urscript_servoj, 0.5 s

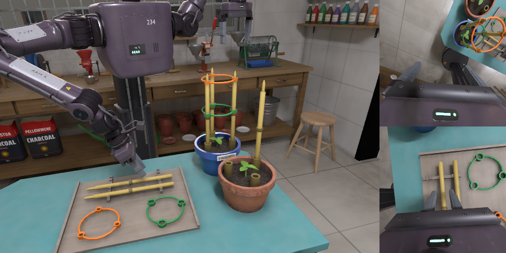R joints 84 65 -124 120 -32 -11 -115, 376 -167 853, 16 39 -91, 93 -37 0, 32. L joints 1 139 28 124 -75 54 145, 354 267 1239, 0 0 -100, 0 -100 0, 110. Torso joints 788. Base. Camera 1044 -395 1324, -76 49 -42, 56 83 -4
servoj([1.4746, 1.1322, -2.1609, 2.0873, -0.5565, -0.1862, -2.0155]) # right
rq_move(180) # right
servoj([0.0230, 2.4259, 0.4885, 2.1710, -1.3022, 0.9404, 2.5250]) # left
rq_move(0) # left
set_torso([0.788])
set_base([0.000, 0.000, 0.0000])

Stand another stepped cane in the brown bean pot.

servoj([1.4204, 1.0937, -2.1686, 2.0315, -0.5036, -0.1853, -2.0499]) # right
set_base([0.000, 0.000, -0.0002])
